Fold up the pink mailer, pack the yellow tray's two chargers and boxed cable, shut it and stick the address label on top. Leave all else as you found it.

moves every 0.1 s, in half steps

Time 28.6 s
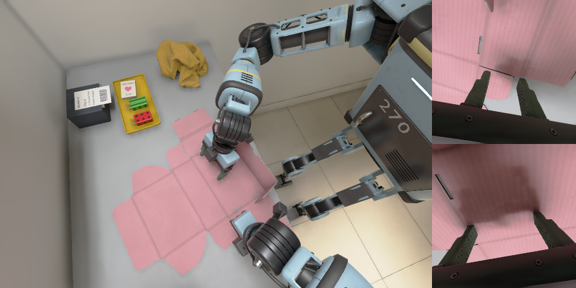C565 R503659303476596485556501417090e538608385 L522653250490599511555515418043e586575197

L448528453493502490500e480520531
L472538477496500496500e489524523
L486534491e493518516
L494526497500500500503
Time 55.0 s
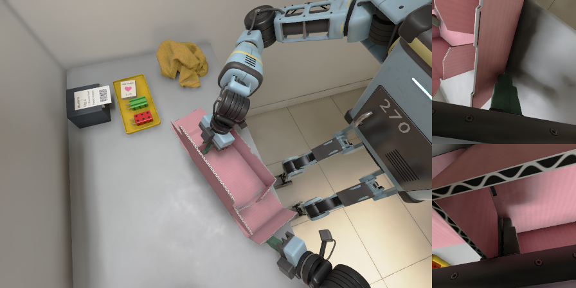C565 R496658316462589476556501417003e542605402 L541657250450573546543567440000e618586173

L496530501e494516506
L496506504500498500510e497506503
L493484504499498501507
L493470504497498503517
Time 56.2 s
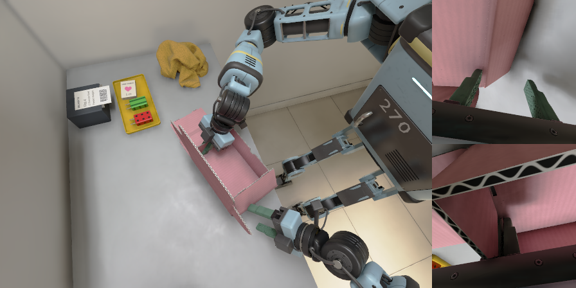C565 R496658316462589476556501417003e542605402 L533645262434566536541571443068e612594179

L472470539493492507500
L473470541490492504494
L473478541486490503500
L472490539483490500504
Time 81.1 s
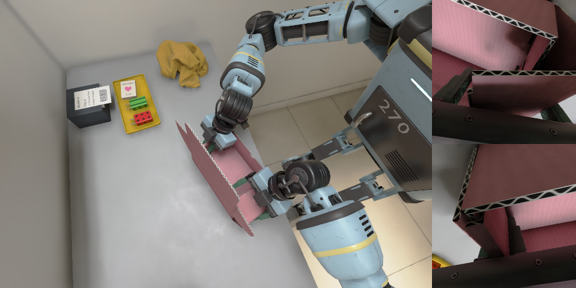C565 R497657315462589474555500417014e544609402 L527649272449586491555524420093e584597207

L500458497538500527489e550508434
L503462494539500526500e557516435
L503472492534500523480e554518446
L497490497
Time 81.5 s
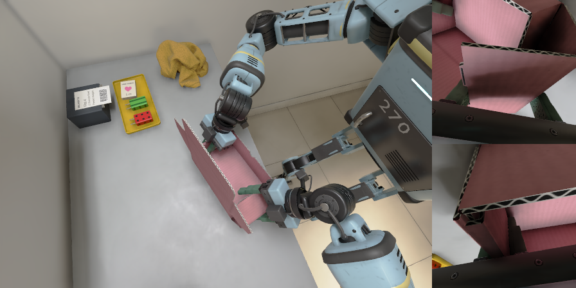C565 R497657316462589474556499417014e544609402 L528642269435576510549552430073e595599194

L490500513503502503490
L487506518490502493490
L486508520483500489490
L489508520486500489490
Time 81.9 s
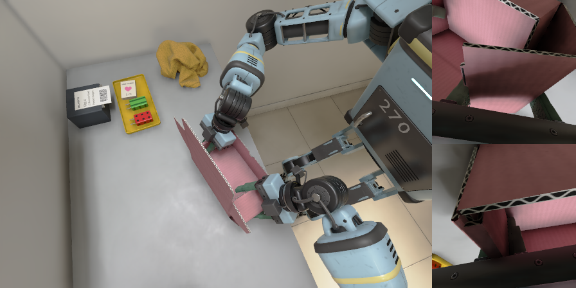C565 R497657316462589474556500417013e544608402 L527643271441580503552541425073e591598198

L490506516490500493500
hold
hold
hold
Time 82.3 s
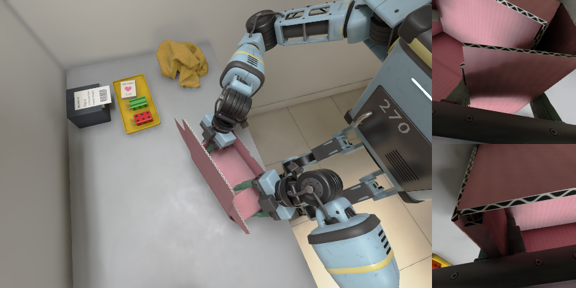C565 R497657316462589474556500417013e544608402 L526644272443582499553536423073e588597201

L500498503506500503510
L501494499508500503531
L499494504
L493494513506500503535
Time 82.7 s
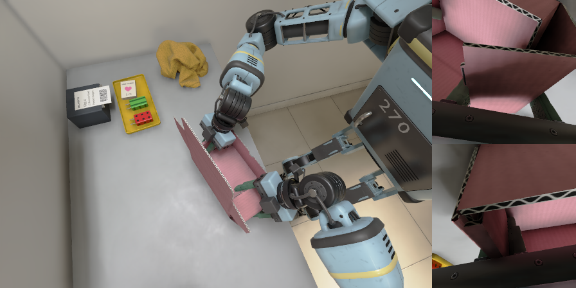C565 R497657316462589474556500417013e544608402 L526643271442581502552539424074e589597200

hold
hold
hold
L497500500503500500500
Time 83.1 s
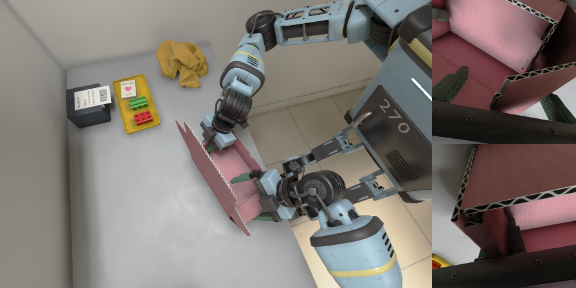C565 R497657316462589474556500417013e544608402 L526643273441580503552541425108e589598201

L497494500513502504500e514500483
L499486501524502510500
L500484497531502514500
L503484494532502519500
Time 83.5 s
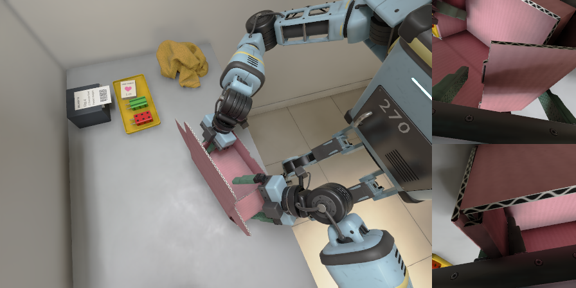C565 R497657316462589474556500417013e544608402 L526640272435573518547558433108e595600195

L503484492530500521500
L504486493527500518500e550520468
L504490493521500516500e540516475
L503494494517500511500
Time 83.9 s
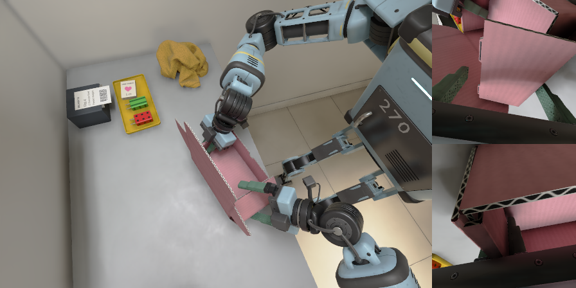C565 R497657316462589474556500417013e544608402 L527637271426560530538575445108e605604188

L500498497510500507500
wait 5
L499502501
hold
hold
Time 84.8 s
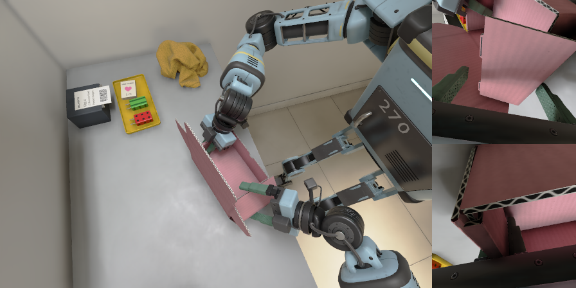C565 R497657316462589475556500417013e544609402 L527637270425557532536577447108e608606187

L489498500507504504494
L480494500513506507482
L482496501514504509500
L489500506511502509484
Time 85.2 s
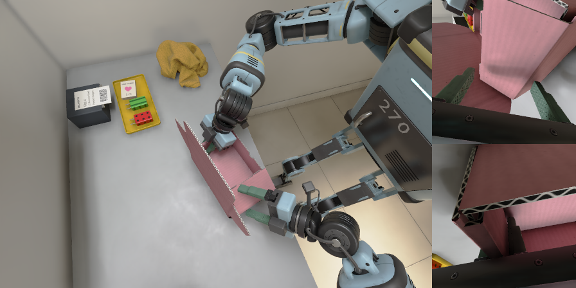C565 R497657316462589475556500417013e544609402 L525636271423552538531582452090e610607186

L493508504507500504500
L497512503504500501482
L499514501500500500500
L501514504497502497493
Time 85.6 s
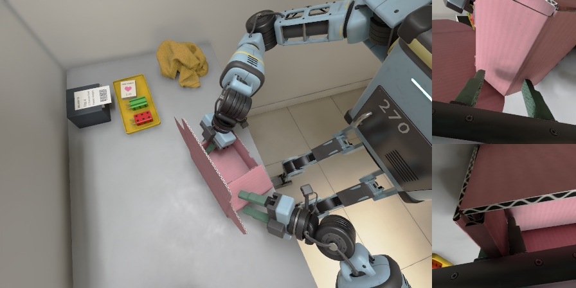C565 R497657316462589475555500417014e544608402 L524638270422550538530583454059e611609186

L500516506490502493500
L497516508482500487497e466478511
L496516510473498484500e449472522
L494518511465496481497e439472532
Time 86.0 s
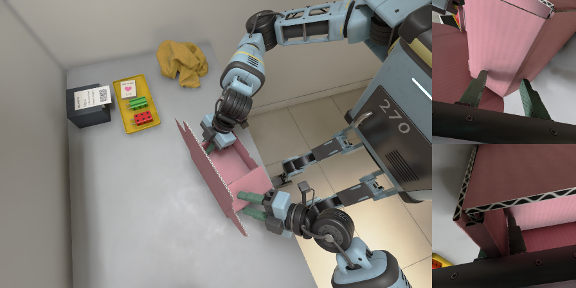C565 R497657316461589475555501417014e544608402 L525641270426560530537574443052e605605188

L494522511460498477500e432470542
L493524513458500474495e429466551
L494526508458500472500e432466556
L497524508462502473500e440470556
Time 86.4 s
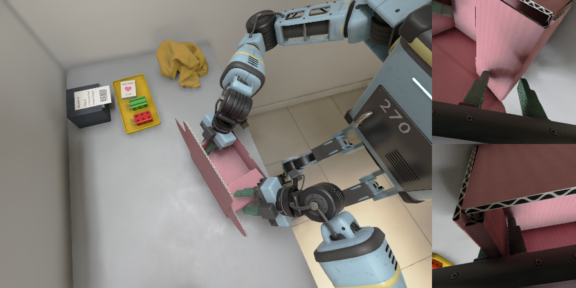C565 R497657316461589475555501416014e544608402 L524644271439579507549545425045e591598198

L497516506476502482500
hold
hold
hold
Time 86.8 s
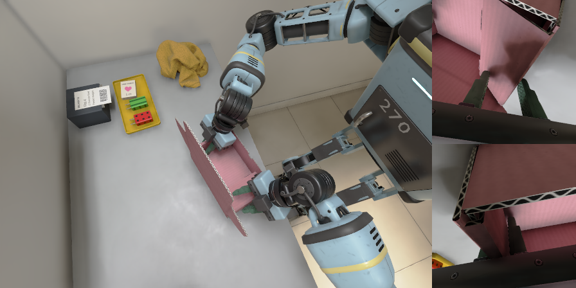C565 R497657316461589475555501416014e544608402 L524646271445584499551532421045e586595203

L494512500487502493492
L493520496473504484490
L494522497470504481490
L496524496473502482490
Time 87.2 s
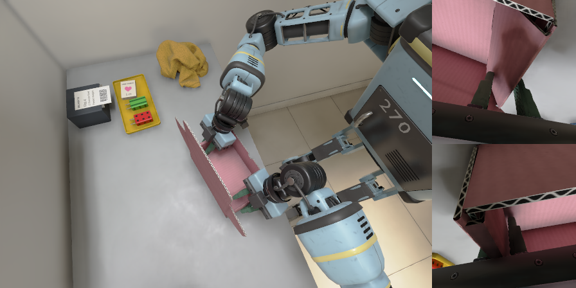C565 R497657316461589476555501416014e544608402 L524648270453587486552515416032e582593208

L500528497475502483500
L501534496477502486500
L504534496482500487500e487502530
L507530493486500491487e490502521
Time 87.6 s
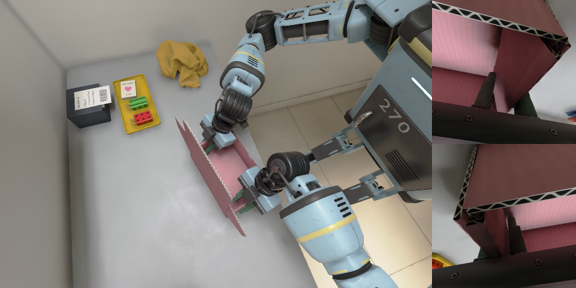C565 R497657316461589476555501416014e544608402 L524654269462588472552495415027e578593216

L506518494
L504516499497500497490
L504512499500498497491
L503512500503498500493
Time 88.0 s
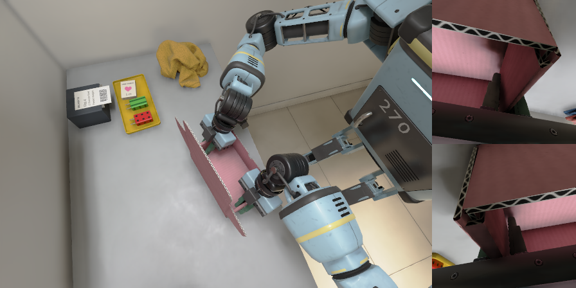C565 R497657316461589476555501416014e544609402 L525655268462588471552494415012e578593215

L503510500504498501494
L503510500504498501495
L501510499500498500495
L501510499499498499500
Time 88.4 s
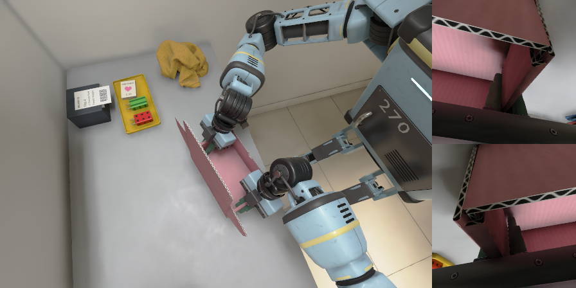C565 R497657316461589475555501416014e544609402 L525655268460588475552500415009e580594213

hold
hold
L501514499499498499510
L503516497499498499495
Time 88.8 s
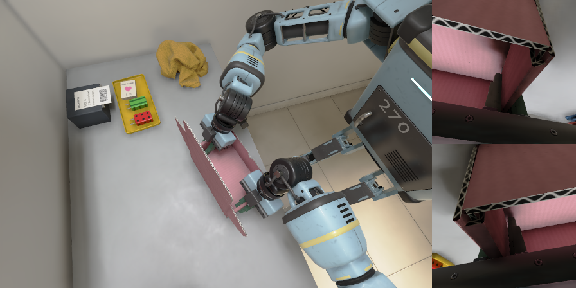C565 R497657316461589475555501416014e544609402 L525655268460588475552500415009e580594213

hold
L497504497497500500493
L499504496497500500497
L499506496
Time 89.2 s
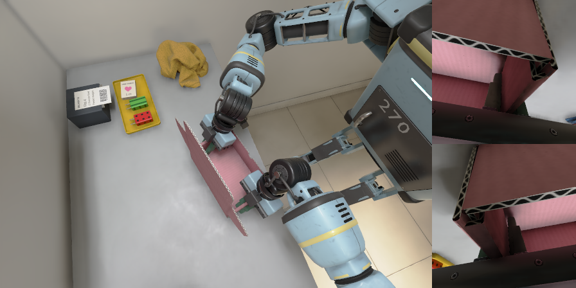C565 R497657316461589475555501417014e544609402 L526657268460588475552499414009e580595213

L499514496
L499522496
L499532496
L499540496499498499504
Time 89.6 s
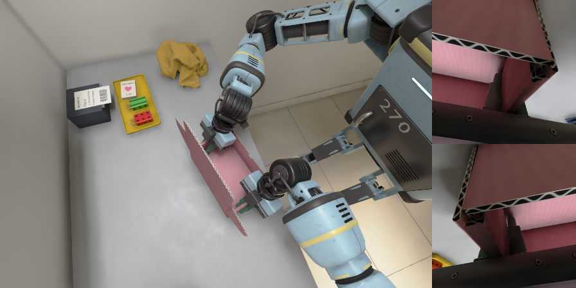C565 R497657316461589475555501417014e544608402 L526657268460588475552499415009e580596213

L499542496
L499536496497500500500
hold
L496532493
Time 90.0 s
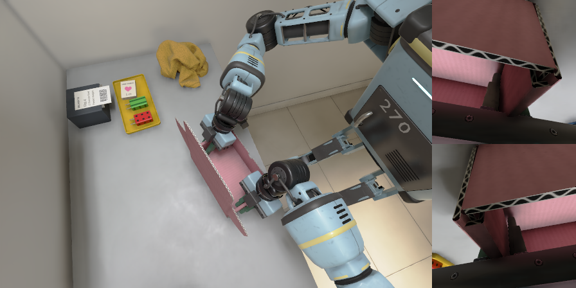C565 R497657316461589475555501417014e544609402 L526659268462590477552500415013e580596213

L496524493
L496516493
L496514493
hold
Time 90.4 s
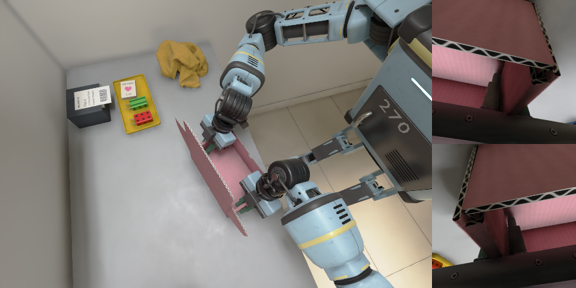C565 R497657316461589475555501417014e544609402 L526658268462590477552500415013e580596213

hold
hold
L497506494e497494503
L497498494494498503496
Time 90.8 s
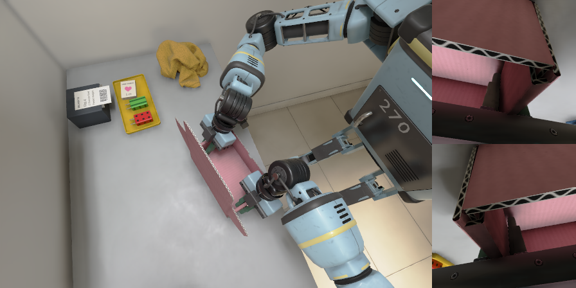C565 R497657316461589475555501417014e544609402 L526658268462589476552499415013e580596213

L496496496
L494500497497500503500
L496500496499500501497
L497500497
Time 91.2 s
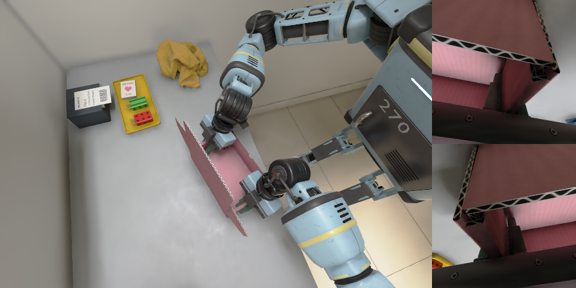C565 R497657316461589475555501416014e544609402 L526657268461589475552499415009e580595213

hold
L497502497
L497510497
L497518497
L497528497
L497536497
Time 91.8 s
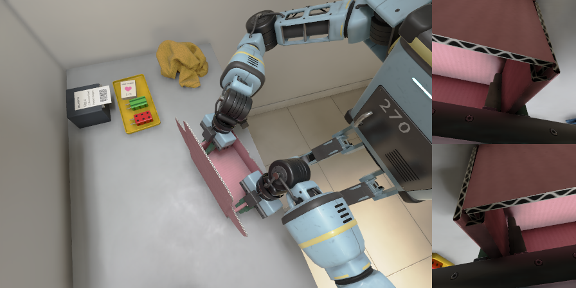C565 R497657316461589475555501416014e544608402 L526658268461589475552499415009e580595213

L497538497
L497540497497500500510
L497536497497498503503
hold
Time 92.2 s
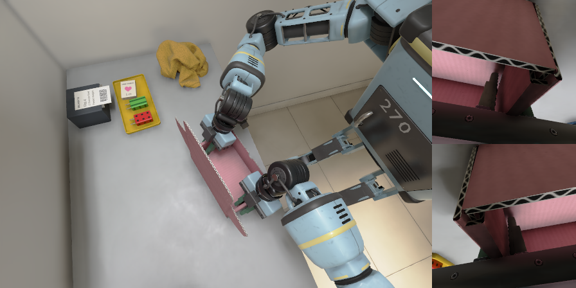C565 R497657316461589475555501416014e544608402 L526659268462589477552500414019e580596213

hold
L497532494
L497524494
L497516494
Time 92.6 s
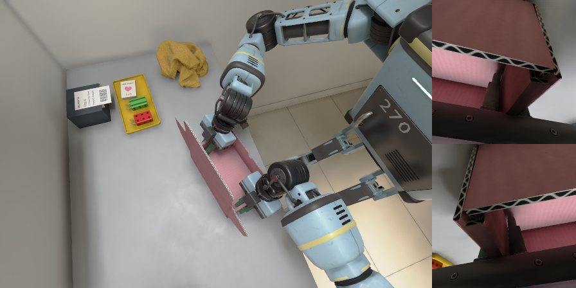C565 R497657316461589475555501416014e544609402 L526659268462590478552500414013e581596213

hold
L496516496
hold
hold
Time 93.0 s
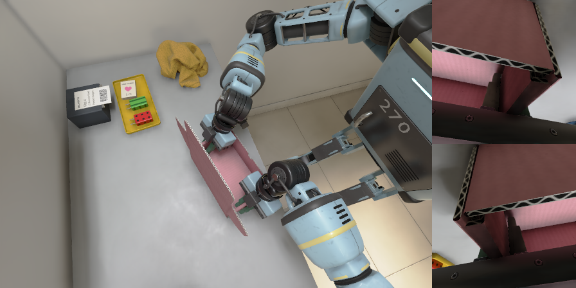C565 R497657316461589475555501416014e544609402 L526658268462589477552500415013e580596213

R501510499497500503504 L497508497496498504508
R501502499497502503512 L499496499496498504513
R506482503499504501500 L510466504e494478497
R511458509499504501500 L523432514499500504500e492462494
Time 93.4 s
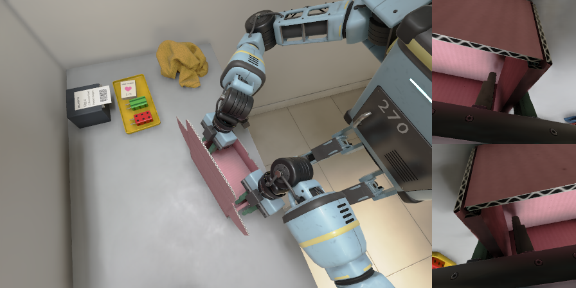C565 R497656316461589476554500416026e544608402 L527656268461589475552499415026e580595213

R520436514 L532412521500500503500e490458496
R528432517 L538412519501500499500e493462496
R528430517 L544418493506500492500e506464472
R527436516 L550428462510500482503e521466448
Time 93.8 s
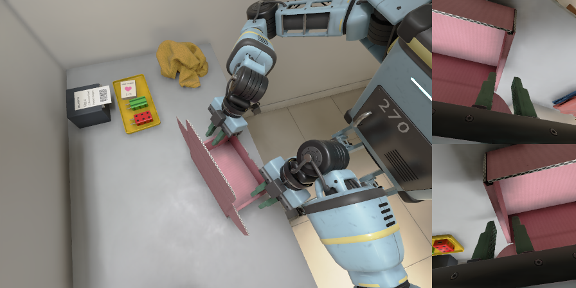C565 R503640320460588475553500415026e544602407 L536635270463590478552501415026e579586210

R521454513 L555442437514500475500e540474427
R513470507 L554448424517500472500e553478417
R506488503 L554454418517500469500e560482421
R501498501 L553456422517500469500e563482427
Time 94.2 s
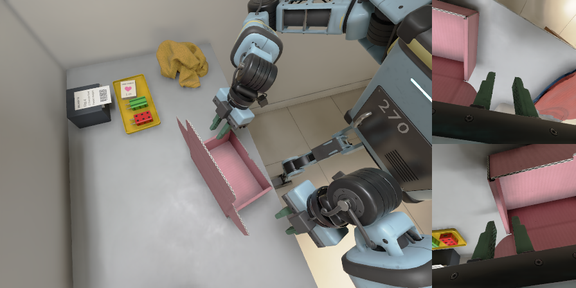C565 R506634321460588475553500415026e544599409 L548623254483598489552500415029e589581193

L541464439514500477500
L528476458510500484500
L514488480504500490500
hold
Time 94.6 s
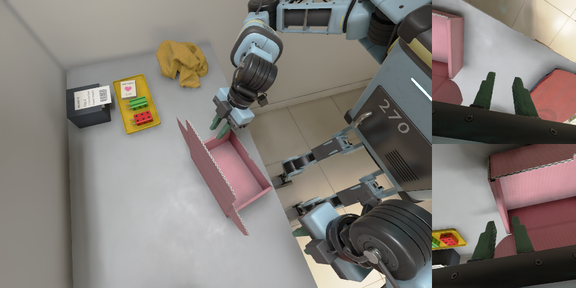C565 R506634321460588475553500415026e544599409 L553619246492600496552500415029e598578185

L500502500
hold
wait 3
R503500500 L501502499
hold
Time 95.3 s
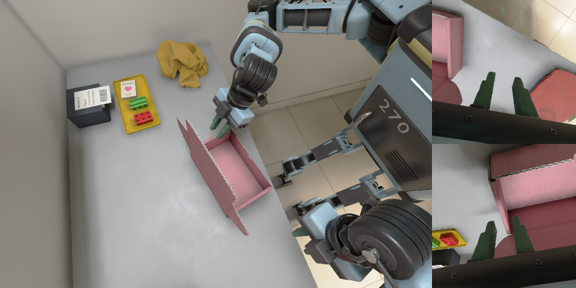C565 R506634321460588475553500415026e544599409 L553619246493600495552500415029e598579185

hold
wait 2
R503502500 L501500499 B501499501
R506502500 L503500497 B502497502
R507502499500502500500 L506500497 B502495503
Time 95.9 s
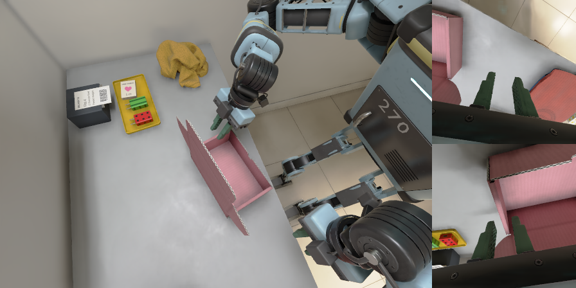C565 R506634321460588475553500415026e543599409 L553619246493600495552500415029e598579185

R508500500 L506500497500502500500 B503494504
R513500499500502500500 L507500496 B504492505
R517500497500502500500 L509502494500502500500 B505491506
R517502497500502500500 L510502493500504500500 B505490507
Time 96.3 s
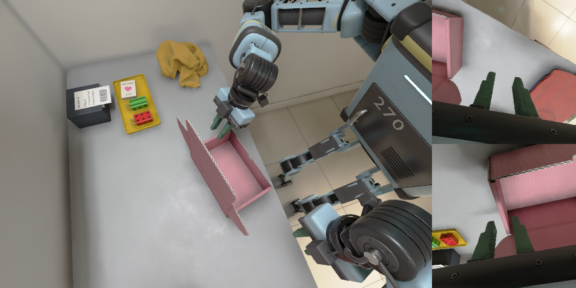C565 R506634321460588475553500415026e539600410 L553619246492600495553500415029e599579186

R518500499500504500500 L510500493 B506489507
R523500497500504500500 L514500492500504500500 B506488508
R523500497500504500500 L514500492 B507487509
R523500497500504500500 L513500490500504500500 B507486509
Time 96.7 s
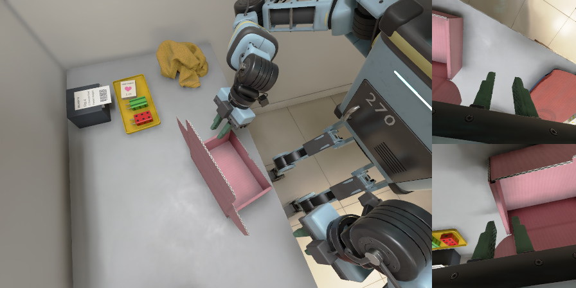C565 R506634321460588475553500415026e533601410 L553619246492600496552500415029e600579186

R523502497500504500500 L513500490500504500500 B508486509
R525502497 L514502492500504500500 B508486509
R527500496500504500500 L514502492500504500500 B508486510
R527500496 L514500489500504500500 B508485510
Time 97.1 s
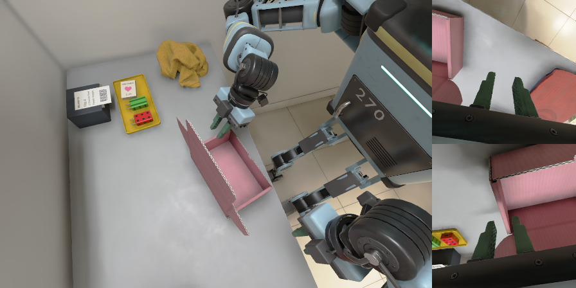C565 R506634322460588475553500415026e525603410 L553619246492600496552500415029e602579188

R524500496500504500500 L516500490 B507485510
R523500497500504500500 L514500492500504500500 B507486509
R523500497500504500500e494500489 L514500492 B507487509
R523500497501504499500e494500489 L513500490501504499500 B507487508
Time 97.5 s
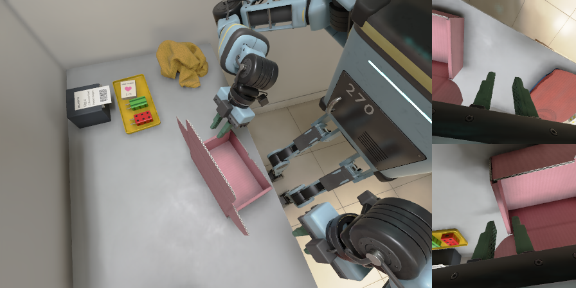C565 R506634322459588475553500415026e516604409 L553619247492600495552500415029e604579190

R521500496 L513500490 B507488508
R518500499500502500500 L511500494500504500500 B506489508
R517500497500502500500 L511502494 B505490507
R517500497500504500500 L510500493 B504491506
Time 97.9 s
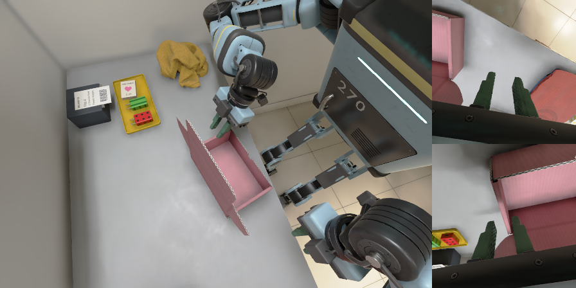C565 R506634322460588475553500415026e510605407 L553619247492600496552501415029e606579191

R513500499 L507500493499502499500 B504493505
R510500499 L506500494 B503494504
R507500499 B502495502
R506500500 L503500500 B502497501
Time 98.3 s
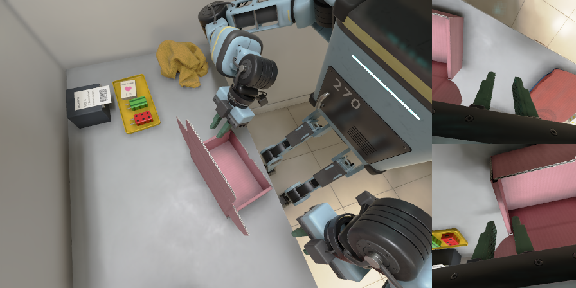C565 R506634322460588475553500415026e506606407 L552619247493600495552500415029e606579192

L503500500
hold
hold
hold
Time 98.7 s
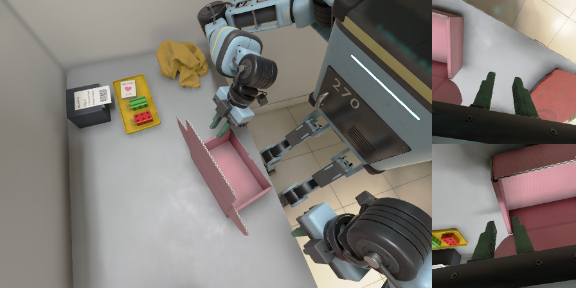C565 R506634322460588475553500415026e506606406 L553619246493600495552500415029e606579192

R500500500
hold
L500500500
hold
hold
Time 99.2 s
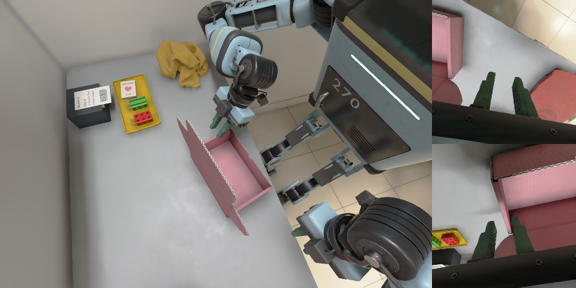C565 R506634322460588475553500415026e506606406 L553619247493600495552500415029e606579192

R487498510501500499503
R472496523500502497510
R449494542500504494500
R432492556501504493507
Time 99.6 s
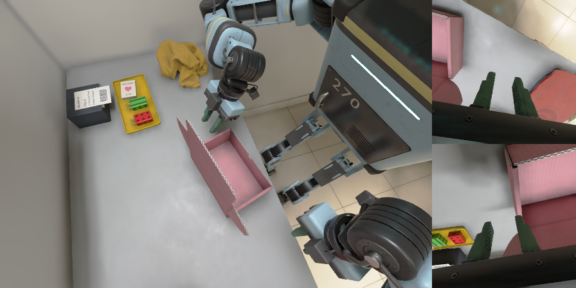C565 R498633328462590477551499414042e507603413 L553619247493600495552500415029e606579192

R421490562503506492500
R418490565503506492507
R421490565503506492500
R419490563503506492506
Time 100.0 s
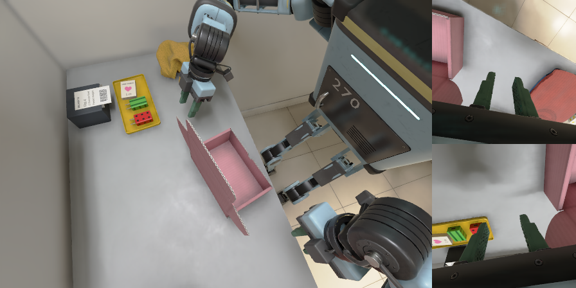C565 R481631342467592480547498412055e511595427 L553619247493600495552500415029e606579192

R415494559503506492500e510470530
R411502549504506490500e500480508
R407516531507508487500e485498479
R408530510509508486500
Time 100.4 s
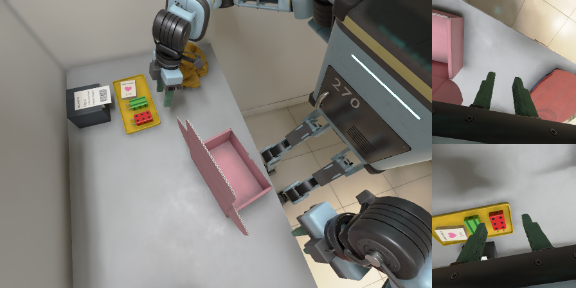C565 R461632351475596485543497410056e511591428 L553619247493600495552500415029e606579192

R412540494511506486500
R418542486511506486503
R436534484510506490500
R460524489506504494500
